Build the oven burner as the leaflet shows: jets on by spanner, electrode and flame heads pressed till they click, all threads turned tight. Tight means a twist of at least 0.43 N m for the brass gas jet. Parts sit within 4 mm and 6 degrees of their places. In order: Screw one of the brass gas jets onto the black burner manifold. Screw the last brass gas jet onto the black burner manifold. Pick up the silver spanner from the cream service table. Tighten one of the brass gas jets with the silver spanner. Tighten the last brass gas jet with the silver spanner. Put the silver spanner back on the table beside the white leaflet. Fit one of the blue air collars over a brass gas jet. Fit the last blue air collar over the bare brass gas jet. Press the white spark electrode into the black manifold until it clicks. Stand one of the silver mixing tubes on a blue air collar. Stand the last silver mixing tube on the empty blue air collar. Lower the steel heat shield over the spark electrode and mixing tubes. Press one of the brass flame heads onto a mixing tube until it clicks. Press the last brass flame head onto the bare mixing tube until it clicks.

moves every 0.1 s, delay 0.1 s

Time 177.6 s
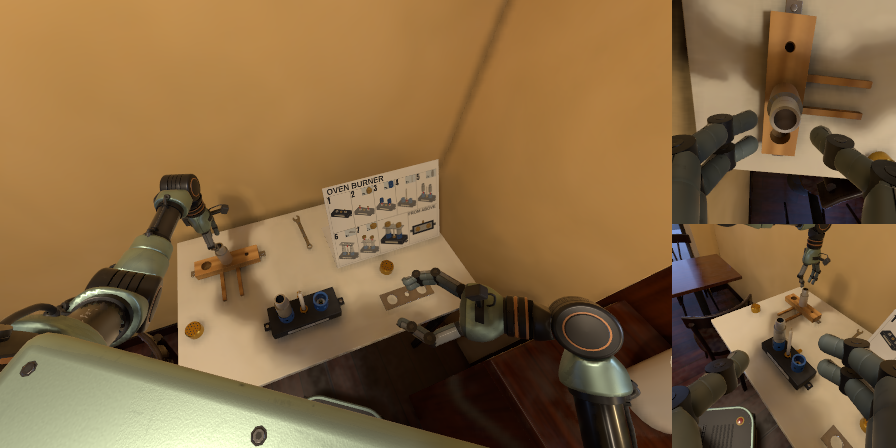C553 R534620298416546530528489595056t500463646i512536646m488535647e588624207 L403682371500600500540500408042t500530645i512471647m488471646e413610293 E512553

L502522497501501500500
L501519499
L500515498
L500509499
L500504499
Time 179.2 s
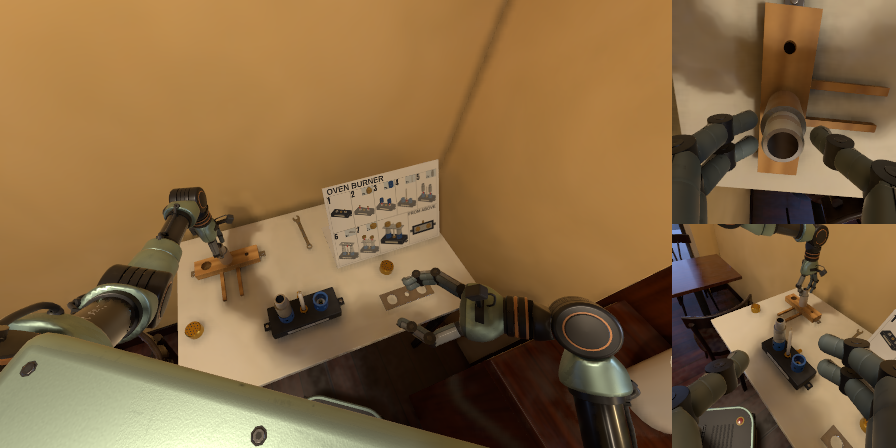C553 R534620298416546530528489595056t500463646i512536646m488535647e588624207 L404692371500600501539501408041t500530645i512471647m488471646e416610295 E512553

Lt500495500i500505500
Lt500495500i500505500m500505500
Lt500495500i500505500
Lt500495500i500505500m500504500
Lt500501500i500505500m500505500
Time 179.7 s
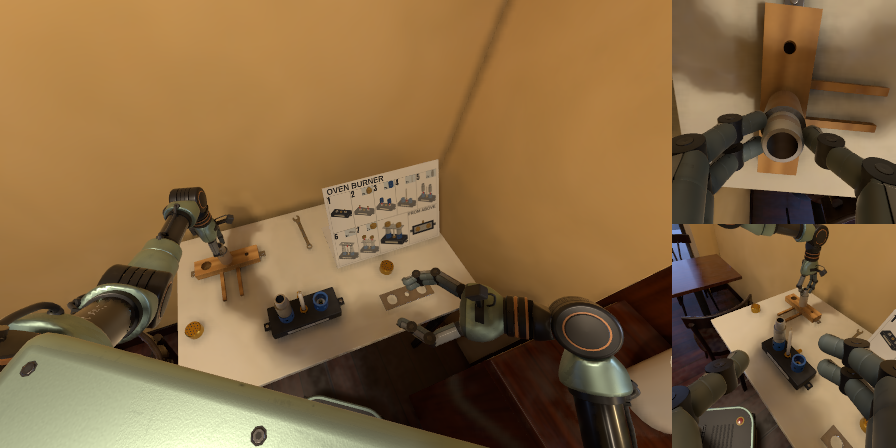C553 R534620298416546530528489595056t500463646i512536646m488535647e588624207 L404692371500600501539501408027t500523646i512479647m488478646e416610295 E512553

Lt500499500i500501500m500501500
Lt500493498i500504499m500504499
Lt500485495i500508497m500508497
Lt500482493i500512496m500512496
hold
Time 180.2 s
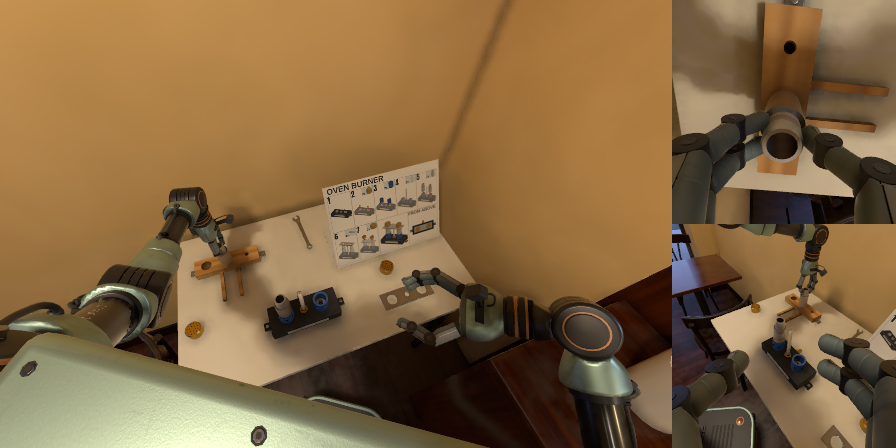C553 R534620298416546530528489595056t500463646i512536646m488535647e588624207 L404692371500600501539501408023t500520645i512481646m488479647e416610295 E512553

L500493499i500512496m500513496
L501482499
L503470499
L507463499
L514457499
